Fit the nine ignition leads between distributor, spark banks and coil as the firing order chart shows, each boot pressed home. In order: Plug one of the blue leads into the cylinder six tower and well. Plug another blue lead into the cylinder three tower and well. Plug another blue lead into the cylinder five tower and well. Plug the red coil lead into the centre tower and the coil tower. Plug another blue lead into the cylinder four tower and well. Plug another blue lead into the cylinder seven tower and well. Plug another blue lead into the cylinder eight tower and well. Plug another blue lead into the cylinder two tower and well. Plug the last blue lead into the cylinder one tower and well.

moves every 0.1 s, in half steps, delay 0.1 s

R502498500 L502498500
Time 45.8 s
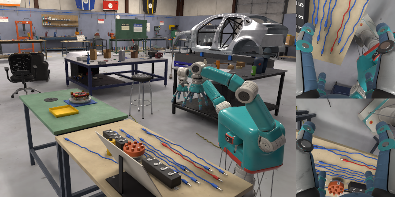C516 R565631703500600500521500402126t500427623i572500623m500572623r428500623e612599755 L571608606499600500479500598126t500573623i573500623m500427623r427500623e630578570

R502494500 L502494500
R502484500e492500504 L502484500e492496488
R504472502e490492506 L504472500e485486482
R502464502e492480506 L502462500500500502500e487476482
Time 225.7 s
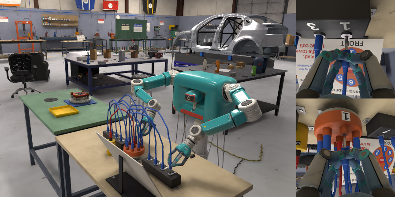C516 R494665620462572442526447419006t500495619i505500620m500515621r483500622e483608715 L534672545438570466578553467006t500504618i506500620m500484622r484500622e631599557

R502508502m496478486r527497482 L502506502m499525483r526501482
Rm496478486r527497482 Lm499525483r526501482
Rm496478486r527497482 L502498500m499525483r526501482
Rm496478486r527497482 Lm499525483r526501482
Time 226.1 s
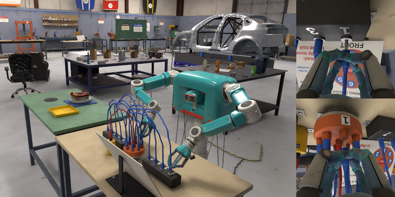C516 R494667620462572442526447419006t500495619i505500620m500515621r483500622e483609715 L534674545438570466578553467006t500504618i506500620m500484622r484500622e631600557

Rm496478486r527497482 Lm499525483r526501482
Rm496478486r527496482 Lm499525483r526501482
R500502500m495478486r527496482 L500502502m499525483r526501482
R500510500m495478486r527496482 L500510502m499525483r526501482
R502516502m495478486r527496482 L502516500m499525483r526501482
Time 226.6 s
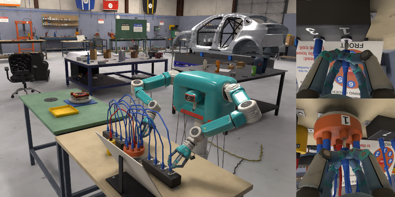C516 R494667620462572442526447419006t500495619i505500620m500515621r483500622e483610715 L534674545438570466578553467006t500504618i506500620m500484622r484500622e631601557

R500522502t500514490i477500482m495476485r529496480 L502522500t500488492i477500482m499527482r528501481
R498526500t500516487i474500478m495473481r532496476 L500526500t500486489i474500477m499530478r531501477
R498526498t500518486i472500475m496470478r534497473 L500526500t500484487i471500473m499533474r534501473
R498530500t500519484i471500473m496469476r536497471 L498532498t500483486i470500471m499534472r535501471
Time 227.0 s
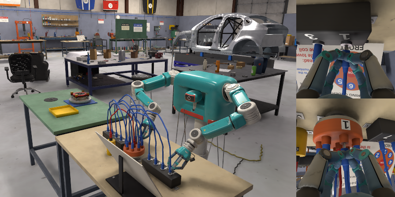C516 R494670620462571441526447419006t500495619i505500619m500515621r483500622e484612714 L534677545437570465578554467006t500503618i506500620m500484622r484500622e631603557

R496536498m496469476r535497471 L498538496i470500472m499534473r535501472
R496530496m496469476r535496471 L498530496m499534473r535501472
R498520498m500468474r534500473 L498522498m500534472r534500472
Rt500519485
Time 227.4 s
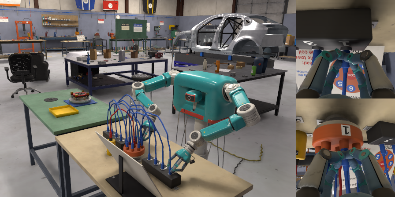C516 R494673620462571441526447420006t500495619i505500619m500515621r483500621e484614714 L534680545437569465577554467005t500503618i506500620m500485622r484500622e630606557

hold
hold
hold
R498510500t500510493i483500488m500482489r520500489 L498512498t500491494i483500488m500520489r520500489
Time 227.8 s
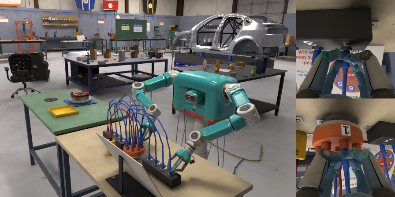C516 R494673620461571441526447420006t500495619i505500619m500515621r483500621e484614714 L534680545437569465577554467005t500503618i506500620m500485622r484500622e630606557

R500500500t500500499i499500500m500499500r501500500 L500502500t500501500i499500500m500501500r501500500
R502498502t500498500i501500500m500501500r499500500e498490498 L500500500t500502500i501500500m500499500r499500500
Rt500498500i503500500m500502500r498500500 L500500500t500503500i502500500m500498500r498500500
Rt500497499i503500499m500503499r498500499 L502496500t500503500i503500499m500497499r498500499
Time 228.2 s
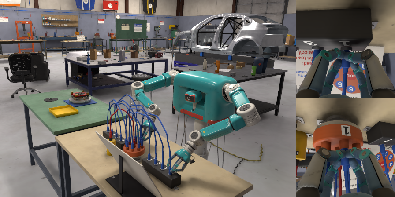C516 R494672620462572441526447419011t500492620i507500620m500517622r480500622e484613714 L534680545438570465578553467010t500506618i508500621m500482623r481500622e630605557

R502494502t500490501i511500501m500508500r493500500 L504492502t500510502i511500501m500492500r493500500
R506486508t500481503i519500503m500518501r483500501 L514482508t500519504i519500502m500484500r484500500
R510478516t500482503i519500503m500518501 L526468515t500519504i518500502m500483500r485500501
R515474522t500487502i514500502m500509501r490500501 L539460523t500514503m500492501r492500501
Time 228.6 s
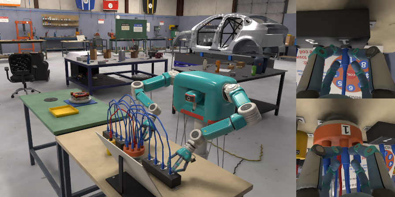C516 R495671621462572442526448419034t500480622i519500622m500527622r472500623e484612714 L536678546438570466578553467033t500519621i520500622m500473623r472500622e632604557

R515472524i508500501m500500501r497500501 L549460529t500508502i507500501m500500501r500500501e540468499
R519474527t500497501r504500501 L563458534498504496500t500504501
R523474531r505500500 L575456536496512490500m500503500
R529474541 L567464524491522480500
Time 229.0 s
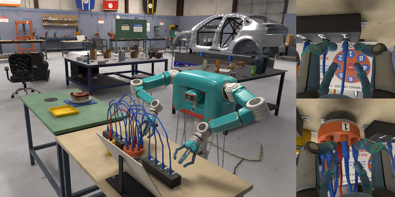C516 R498666626462572441526447419048t500470623i529500623m500532623r467500624e482609717 L548669552438571466578551465048t500530623i529500623m500469623r469500623e641596556

R531470549502498500500 L548472507489530470500i501500500
R522472557508492502500 L536480495487536466500
R512474560514486504500 L534482493487536466500
R502480554520482503500 L534482493487536466500
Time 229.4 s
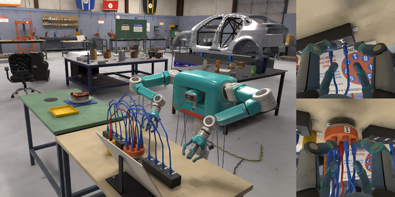C516 R503660639464574443531452418047t500470623i530500623m500531623r470500623e479604725 L559664553449582473576528441047t500530623i530500623m500469623r469500624e649583558

R491484548522478505500 L534480491487536466500
R485486544524478505500 L534480491487536466500
R485486542524478505500 L534482493487536466500
R485486542524478505500 L534482493487536466500
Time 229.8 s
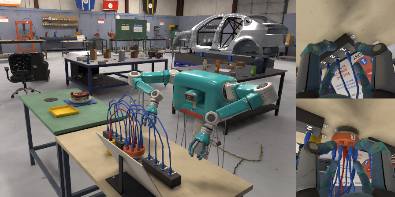C516 R501657648469581451544466417047t500470623i530500623m500531623r470500623e477597731 L566661552462590476564506423047t500530623i530500623m500469623r469500624e650577559

R485488542524478505500 L534482493487536466500
R485488544524478503500 L534482493485536464500
R485488542522478503500 L534482493485536466500
R485488540522480505500 L534482493487536466500
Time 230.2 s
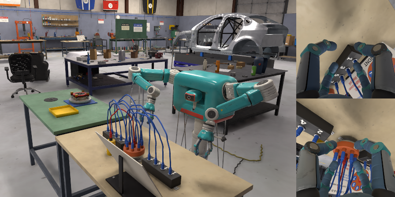C516 R498655657474588461558482421047t500470623i530500623m500531623r470500623e476588737 L574657550480595475540484410047t500530623i530500623m500469623r469500624e650574560

R487488536520482505500e505466518 L534482495487536466500
R489490530516484504500 L530484495487532468500e492484506
R491492526514486502500 L528486495489528472500
R495490520512490502500 L520486497491522480500
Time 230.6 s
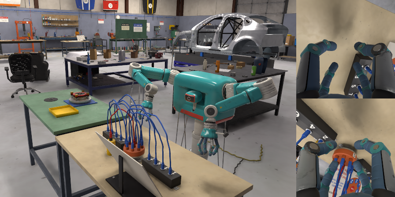C516 R495654664476592470569494428047t500470623i530500623m500531623r470500623e477581742 L581654548495595469511470405047t500530623i530500623m500469623r469500624e649571561

R496494516508492502500 L518492497494516486500
R498496508504496502500 L510494498498508492500
hold
hold
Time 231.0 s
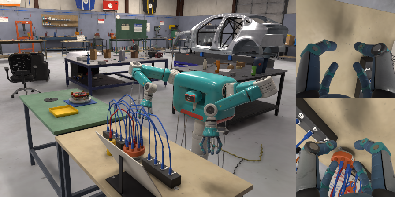C516 R494653667477594473572499431047t500470623i530500623m500531623r470500623e477579744 L584653548501594466498466406047t500530623i530500623m500469623r469500624e649570562

hold
hold
hold
hold
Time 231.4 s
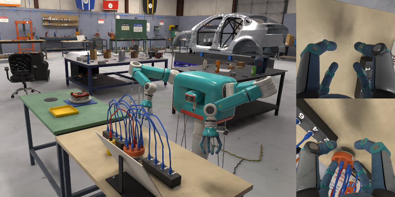C516 R494653667476594474572499431047t500470623i530500623m500531623r470500623e477579744 L583653548501594466499466406047t500530623i530500623m500469623r469500624e648570562

hold
hold
hold
hold
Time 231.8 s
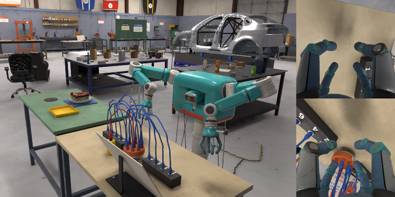C516 R494653667476594474572499431047t500470623i530500623m500531623r470500623e477579744 L583653548501594466499466406047t500530623i530500623m500469623r469500624e648570562

done
